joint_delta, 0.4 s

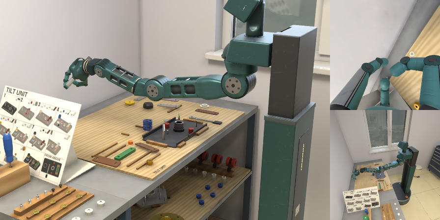R joints -3 72 36 -17 -23 -157, 892 21 994, 73 2 -68, -68 13 -72, 10, tips 0 0 153, 17 10 112, -17 10 113. Torso joints 487. Base. Camera -614 1667 1629, 49 -81 -33, -86 -52 0

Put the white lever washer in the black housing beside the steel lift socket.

R500505501504495496501t500500500i500500501m500500500 T452 B500500500
